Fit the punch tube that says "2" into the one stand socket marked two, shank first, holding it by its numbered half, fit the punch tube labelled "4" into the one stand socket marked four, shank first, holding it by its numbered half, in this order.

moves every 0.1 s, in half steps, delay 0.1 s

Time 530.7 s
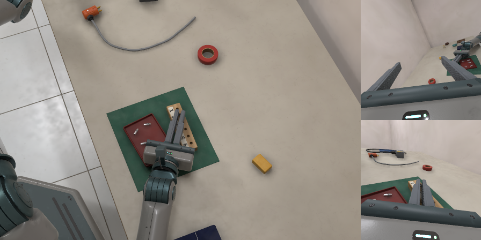C562 R502869454520519596598500480006e469865307 L469798539577507436437530428128e376851537

hold
hold
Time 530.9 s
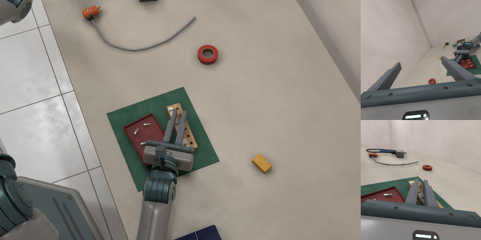C562 R502869454520519596598500480016e469865307 L469798539577507436437530428128e376851537

hold
R498494495495496502500
R493486489488490504500
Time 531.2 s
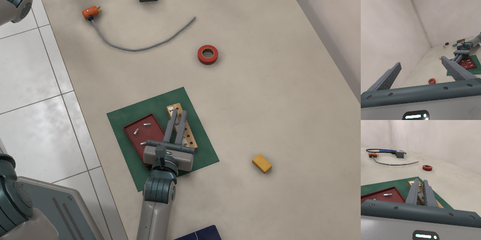C562 R502869454520519596598500480015e469865307 L469798539577507436437530428128e376851537

R490478488478482507500e588410485
R486476486471476509500
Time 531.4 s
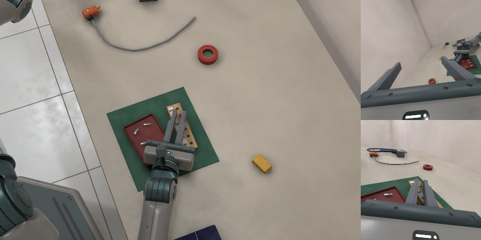C562 R502869454519521596598500481015e472863306 L469798540577507436437530428128e376851537

R479478486464474510500
R476484485461476509500
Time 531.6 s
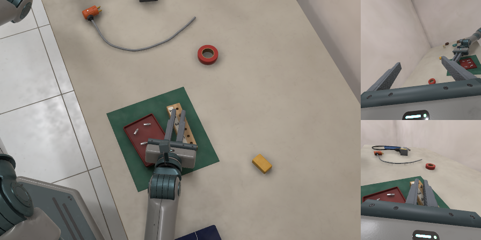C562 R500867453511529595599502488015e480855305 L469798539577507436437530428128e376851537

R469486485457478508500
R463488484455480507500
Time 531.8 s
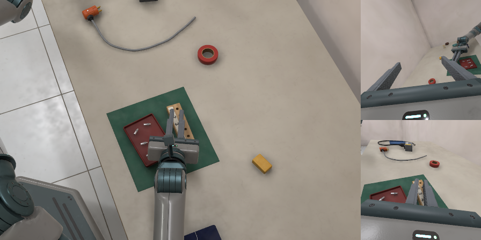C562 R499865452504539592600504494015e488846305 L470798539577507436437530428128e376851537

R459488485453484506500
R456492486454486504500
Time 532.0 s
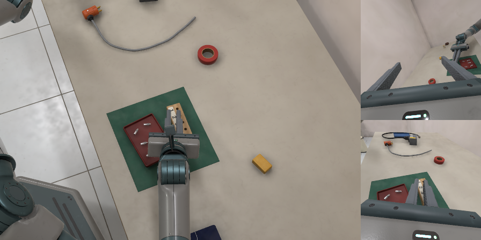C562 R497865451499548588600505498015e493840308 L470798539577507436437530428128e376851537

R454494487452492502500
R454498487452496502500
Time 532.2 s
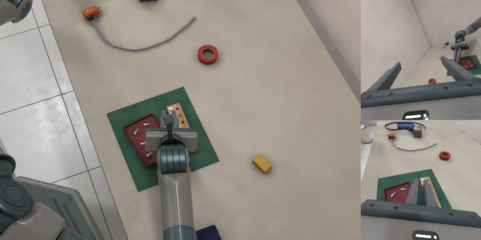C562 R493864449494561579600507503015e497837312 L470798539577507436437530428128e376851537

R451500489452502502500
R454502487453506500500
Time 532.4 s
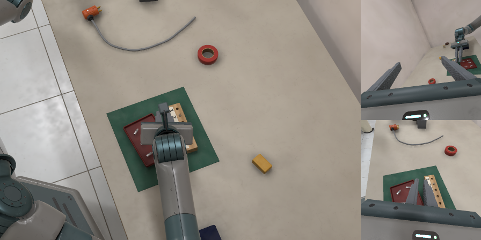C562 R489864448492571570600508503015e501834319 L470798539577507436437530428128e376851537

R455504488453510500500
R459506489453514500500
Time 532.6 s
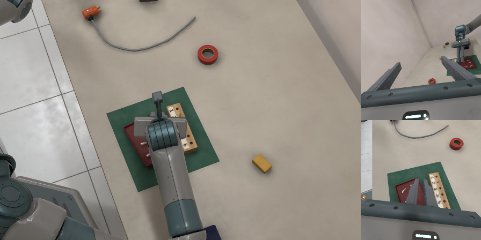C562 R486864448492578562600509502015e504832326 L470798539577507436437530428128e376851537

R461508490455518501500
R463510491457522501500e520476614
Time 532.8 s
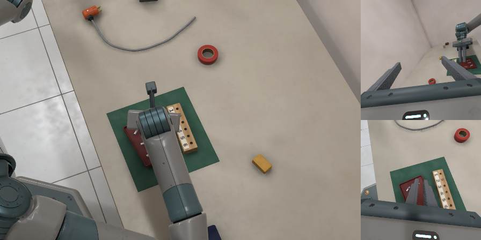C562 R482865447495587549600508496015e507830335 L469798540577507436437530428128e376851537

R467510492460524500500e515474610
R471512492460526500500e509480605
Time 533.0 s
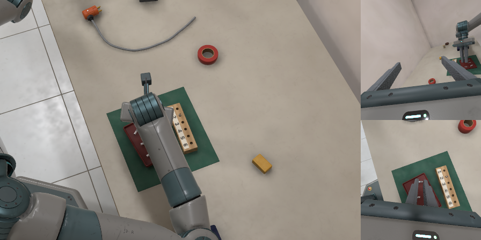C562 R478866446497592538599508489015e509829345 L469798540577507436437530428128e376851537

R475512493461528503500e508472596
R479514492463530503500e507464586
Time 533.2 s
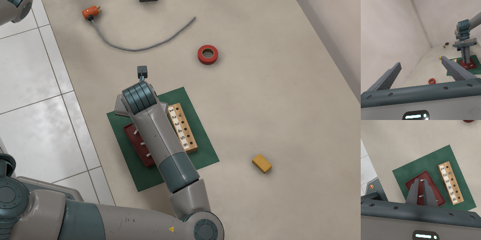C562 R476867446499596527598506481015e510827353 L469798540577507436437530428128e376852537

R483514494466532507500e508456573
R486514493468534507500e509448563
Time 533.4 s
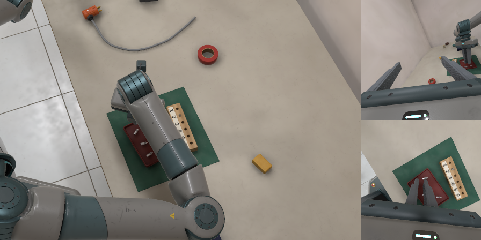C562 R474868445500599517596505472015e511824361 L469798540577507436437530428128e376851537

R489514494469534508500e507448556
R494514494469534508500e506450549
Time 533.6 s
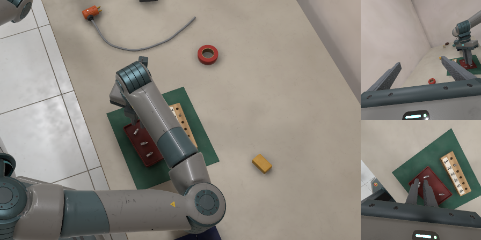C562 R473870445499600507593504463015e511820366 L469798540577507436437530428128e376852537

R495512496474532508500e505456540
R499510496480526508500e502466529
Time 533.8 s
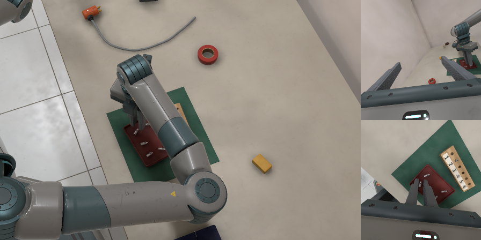C562 R472871444497600498589502454015e512816371 L469798540577507436437530428128e376852537

R499506497488518504500e502478518
hold
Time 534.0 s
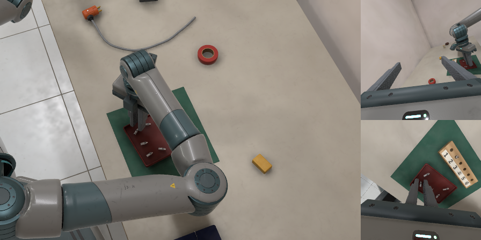C562 R472872444494599492584500446015e512812374 L469798540577507436437530428128e376852537

hold
hold
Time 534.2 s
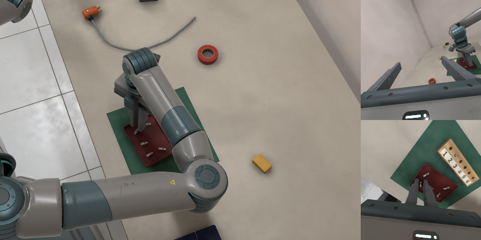C562 R472873444493599490582500443015e512811374 L469798540577507436437530428128e376852537

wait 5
R501500496
hold
hold
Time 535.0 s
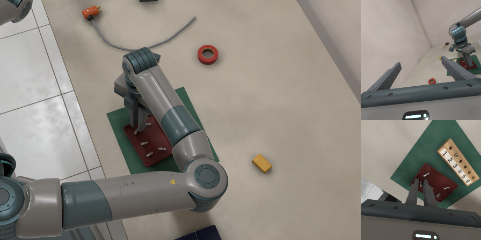C562 R472872444493599489582499443015e512811375 L469798540577507436437530428128e376852537

R499498496
hold
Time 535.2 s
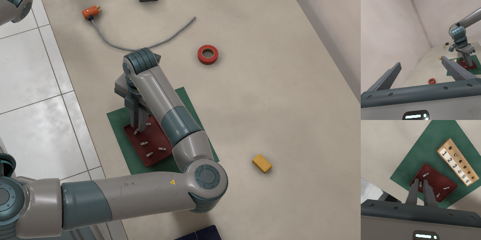C562 R472873444493599489582499443015e512811374 L469798540577507436437530428128e376852537

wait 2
R499504497499500502500
R499510497499498502500
